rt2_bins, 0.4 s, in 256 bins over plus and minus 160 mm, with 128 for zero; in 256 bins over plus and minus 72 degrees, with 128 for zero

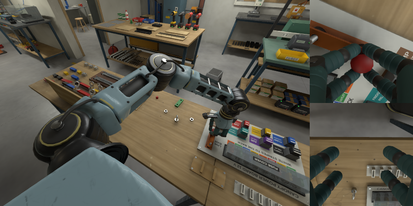R 331 -401 1068, 0 0 -100, -28 96 0, 54, tips 18 -35 131, 19 35 131, -19 35 131, -19 -35 131. L 537 70 932, 1 0 -100, 79 61 0, 1, tips 19 9 129, 19 -9 129, -19 -9 130, -19 10 130. Base. Head 46 46. Camera 109 56 1456, 48 50 -72, 72 -69 0

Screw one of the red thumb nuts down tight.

0 128 128 128 128 128 128 131 128 128 128 128 128 128 128 128 128 128 128 128 128 128 128 127 128 38 255 129 127 128 128 128 128 128 129 128 128 127 128 128 128 128 128 128
